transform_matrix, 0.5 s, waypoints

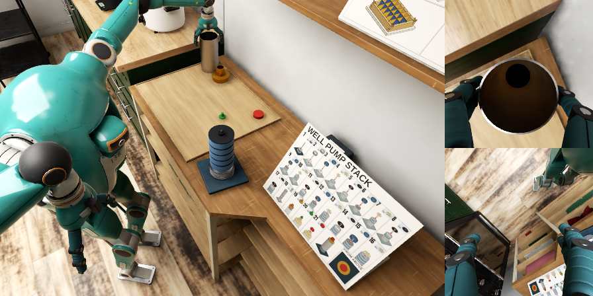R 254 -360 1135, 0 -1 -100, 0 100 -1, 126, tips 0 -75 146, 12 74 147, -12 74 147. L 345 760 966, -3 20 -98, 99 16 1, 114, tips 0 66 146, 12 -65 146, -12 -65 147. Base. Camera 558 -613 1730, -7 66 -75, 99 10 -1
right matrix: -1.000 0.003 0.001 0.254 0.003 1.000 -0.006 -0.360 -0.001 -0.006 -1.000 1.135; gripper: 0.126; thumb: 0.000 -0.075 0.146; index: 0.012 0.074 0.147; middle: -0.012 0.074 0.147
left matrix: -0.155 0.988 -0.025 0.345 0.967 0.157 0.202 0.760 0.203 0.007 -0.979 0.966; gripper: 0.114; thumb: 0.000 0.066 0.146; index: 0.012 -0.065 0.146; middle: -0.012 -0.065 0.147
base: 0.000 0.000 0.000

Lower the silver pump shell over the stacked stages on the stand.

left matrix: -0.156 0.988 -0.025 0.345 0.967 0.157 0.202 0.760 0.203 0.008 -0.979 0.965; gripper: 0.086; thumb: 0.000 0.053 0.146; index: 0.012 -0.049 0.146; middle: -0.012 -0.049 0.147
